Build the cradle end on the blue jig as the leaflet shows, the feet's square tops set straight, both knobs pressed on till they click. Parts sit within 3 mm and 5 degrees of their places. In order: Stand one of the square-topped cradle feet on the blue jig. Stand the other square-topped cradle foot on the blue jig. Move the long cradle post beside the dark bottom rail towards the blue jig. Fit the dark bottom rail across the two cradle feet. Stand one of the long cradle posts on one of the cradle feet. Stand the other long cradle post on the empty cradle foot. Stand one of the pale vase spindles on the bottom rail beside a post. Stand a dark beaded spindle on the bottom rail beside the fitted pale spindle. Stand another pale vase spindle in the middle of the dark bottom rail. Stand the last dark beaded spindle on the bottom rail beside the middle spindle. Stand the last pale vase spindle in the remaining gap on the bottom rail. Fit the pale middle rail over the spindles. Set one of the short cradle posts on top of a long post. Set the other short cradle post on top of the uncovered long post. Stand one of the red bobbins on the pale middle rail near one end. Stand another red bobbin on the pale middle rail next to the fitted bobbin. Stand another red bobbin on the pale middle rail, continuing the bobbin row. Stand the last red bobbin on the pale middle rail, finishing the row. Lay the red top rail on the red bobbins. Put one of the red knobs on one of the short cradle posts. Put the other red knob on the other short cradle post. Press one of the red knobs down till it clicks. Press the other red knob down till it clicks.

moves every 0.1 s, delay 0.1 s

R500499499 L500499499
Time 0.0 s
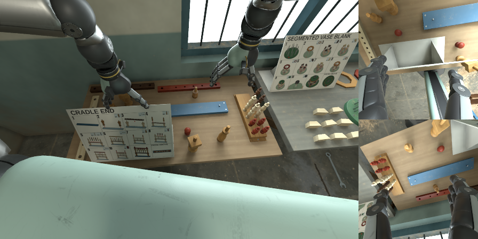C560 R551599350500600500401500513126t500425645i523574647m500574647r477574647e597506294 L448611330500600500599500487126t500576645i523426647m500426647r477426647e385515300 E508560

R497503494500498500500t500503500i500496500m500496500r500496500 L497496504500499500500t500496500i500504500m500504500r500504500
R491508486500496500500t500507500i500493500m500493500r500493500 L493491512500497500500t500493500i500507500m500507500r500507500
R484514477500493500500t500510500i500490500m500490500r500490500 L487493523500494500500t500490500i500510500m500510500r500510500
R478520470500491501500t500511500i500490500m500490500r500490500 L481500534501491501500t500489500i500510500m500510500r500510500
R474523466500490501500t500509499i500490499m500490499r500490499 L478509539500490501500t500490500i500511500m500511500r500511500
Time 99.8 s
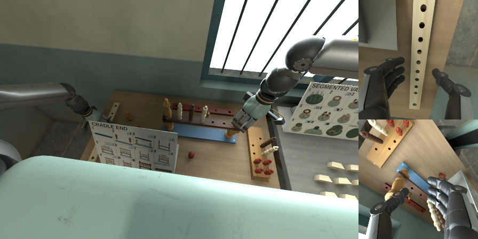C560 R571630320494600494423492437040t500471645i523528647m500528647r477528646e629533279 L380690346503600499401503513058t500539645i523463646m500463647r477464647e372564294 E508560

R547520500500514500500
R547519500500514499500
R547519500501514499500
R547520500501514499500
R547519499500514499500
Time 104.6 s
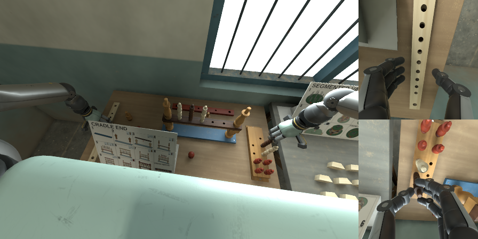C560 R624665317493600499401493487017t500483645i523502642m500518647r477503643e641552258 L379690345503600499401503513058t500539645i523463646m500463647r477464647e372563294 E508560

R476464503500491500500
R465468504500487501500
R457472503500485501500
R454474500499485501500
R454474498499484501500e491485521
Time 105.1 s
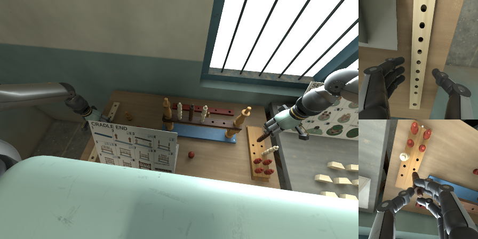C560 R607648319493600498406492467017t500483645i523502642m500519647r477502643e641546259 L379690346503600499401503513058t500539645i523463646m500463647r477464647e372564294 E508560

R454474497499484501500
R454474497499485501500
R454474498500484501500
R455474500500484501500
R454474502499484501500e476477532
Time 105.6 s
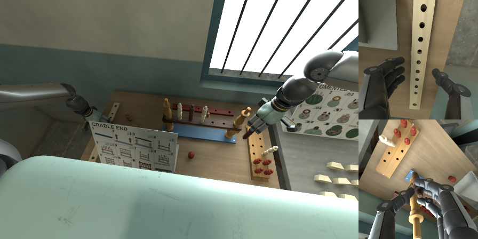C560 R582635319493600495420491441017t500483645i523502642m500519647r477502643e636540270 L380691346503600499401503513058t500539645i523463646m500463647r477464647e373564294 E508560

R455475506499484500500e471471534
R456479513499484500500e466477536
R456484519499483501500e463485537
R459489526499483501500e460489536
R463492531499483501500e457491534
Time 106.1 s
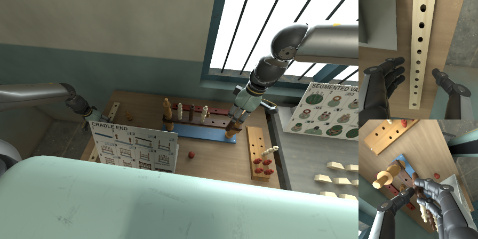C560 R558624326495599491442490420017t500483645i523502642m500519647r477502643e620528288 L380690346503600499401503513058t500539645i523463646m500463647r477464647e373564294 E508560

R470495532500485501500
R479499529500487501500
R489508518500492501500
R496514508501496500500
R500510502
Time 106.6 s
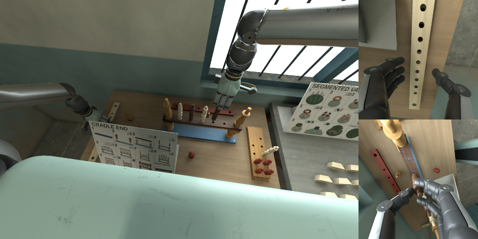C560 R546625340496599488461488409017t500483645i523502642m500519647r477502643e602526302 L380690345503600499401504513058t500539645i523463646m500463647r477464647e373564294 E508560

R501503499
hold
hold
R502502497
R504505495
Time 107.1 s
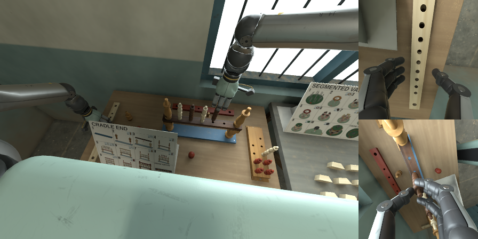C560 R545627340497599490462489408017t500483645i523502642m500519647r477502643e600528303 L380690345503600499401503513058t500539645i523463646m500463647r477464647e373564294 E508560

R504504495
hold
hold
hold
hold
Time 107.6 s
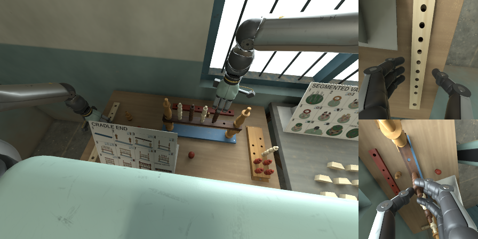C560 R546628339497599489462489408017t500483645i523502642m500519647r477502643e601529302 L380690345503600499401503513058t500539645i523463646m500463647r477464647e373564294 E508560

hold
R502499499
hold
hold
hold
R501501500499500501500
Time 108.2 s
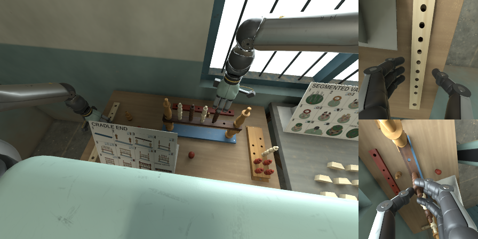C560 R546628339497599489462489408017t500483645i523502642m500519647r477502643e602529302 L380690345503600499401503513058t500539645i523463646m500463647r477464647e373564294 E508560

R501503501498500502500
R501506501
R501508500
R501511498
R501511498
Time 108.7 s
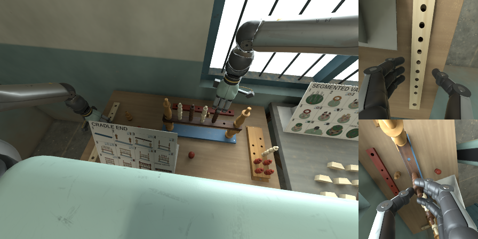C560 R546631340495599488462487409017t500483645i523502642m500519647r477502643e601530303 L380690345503600499401503513058t500539645i523463646m500463647r477464647e373564294 E508560

R501506499
hold
hold
Rt500499500i500499500m500494498r500499499
Ri500499500m500498500r500499500
Ri500501500m500501500r500501500
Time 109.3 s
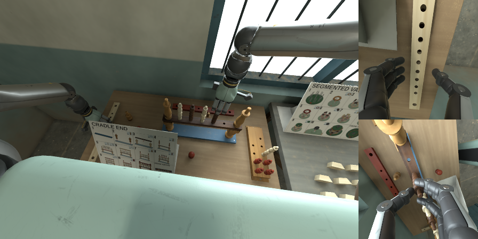C560 R546634340495599488462487409018t500483645i523502642m500519647r477502642e601532304 L380690345503600499401503513058t500539645i523463646m500463647r477464647e373564294 E508560

hold
Ri500502500m500501500r500502500
Rt500499500i500502500m500501500r500502500
Rt500497500i500504501m500503500r500504501
R501497498t500493500i500512502m500507499r500511502
R501488498t500490500i500519503m500509499r500518503
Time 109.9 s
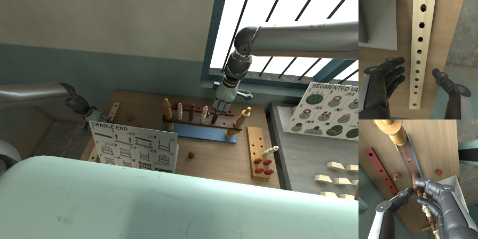C560 R546634340495599488462487409022t500481645i523504642m500521647r477504643e601532304 L380690345503600499401503513058t500539645i523463646m500463647r477464647e373564294 E508560

R503478497t500490500i500520504m500509500r500519503
R514473493t500493500i500515503m500505500r500515502
R526473487m500501500e519482482
R537477482501500500500m500499500r500505501
R544482480501500499500i500502500m500498500
